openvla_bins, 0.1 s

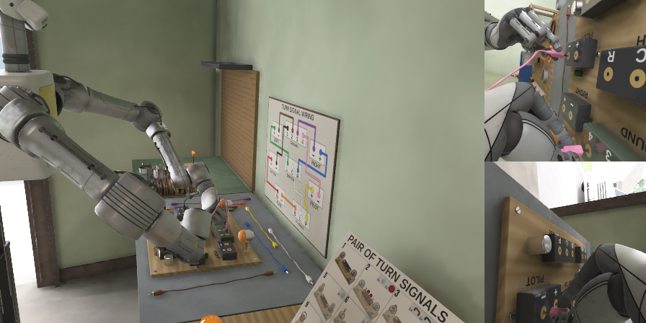R -151 278 1257, 34 57 74, -82 -20 54, 0, tips 17 39 135, 17 62 136, 7 48 70, -11 45 62. L -61 236 1412, 64 76 11, 11 -24 97, 0, tips 17 -39 134, 18 -61 136, 7 -48 69, -11 -46 61. Base. Camera 680, 3 -96 -27

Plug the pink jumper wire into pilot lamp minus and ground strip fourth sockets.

128 129 128 128 128 128 0 128 125 130 127 131 130 128 128 127 128 128 128 128 129 128 128 128 128 0 128 128 128 128 128 128 128 128 128 128 128 128 128 128 128
